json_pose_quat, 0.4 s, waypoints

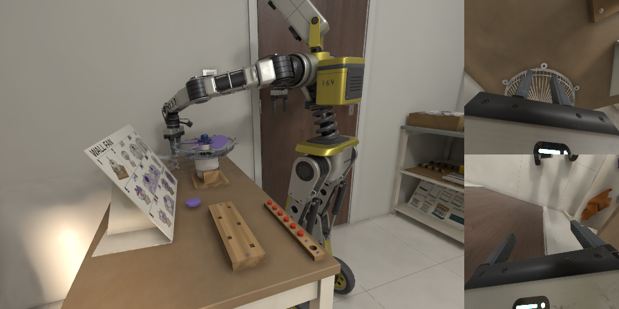R 365 -165 228, 0 0 -100, -14 99 0, 110. L 523 437 90, 0 0 -100, -50 87 0, 35. Base. Camera -513 904 371, 75 -60 -28, -63 -77 -6
{"right": {"position": [0.365, -0.165, 0.228], "rotation": [0.000, 0.071, -0.998, 0.002], "gripper": 0.110}, "left": {"position": [0.523, 0.437, 0.090], "rotation": [0.001, -0.259, 0.966, -0.002], "gripper": 0.035}, "base": [0.000, 0.000, 0.000]}

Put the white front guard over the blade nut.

{"right": {"position": [0.365, -0.166, 0.228]}, "left": {"position": [0.522, 0.444, 0.070], "rotation": [0.000, -0.318, 0.948, -0.002]}, "base": [0.001, 0.000, -0.001]}
